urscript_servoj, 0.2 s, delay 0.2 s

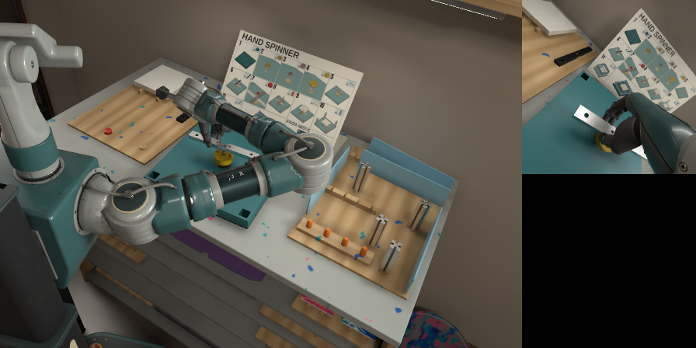R joints 105 61 -98 129 62 -87 81, 485 -190 960, -1 -5 -100, 97 -24 0, 18, tips 15 28 124, 23 61 126, 7 62 125, -10 42 56, -22 42 51. Torso joints 612. Base. Camera -406 -443 1708, 72 9 -68, 20 -98 9
servoj([1.8252, 1.0679, -1.7038, 2.2434, 1.0742, -1.5121, 1.4151])
rq_move(207)
set_thumb([0.015, 0.028, 0.124])
set_index([0.023, 0.061, 0.126])
set_middle([0.007, 0.062, 0.125])
set_ring([-0.010, 0.042, 0.056])
set_little([-0.022, 0.042, 0.051])
set_torso([0.612])
set_base([0.000, 0.000, 0.0000])

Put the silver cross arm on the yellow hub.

servoj([1.8135, 1.0654, -1.7088, 2.2450, 1.0524, -1.5176, 1.4433])
rq_move(247)
set_thumb([0.018, 0.061, 0.111])
set_index([0.021, 0.044, 0.119])
set_middle([0.006, 0.047, 0.118])
set_ring([-0.011, 0.043, 0.056])
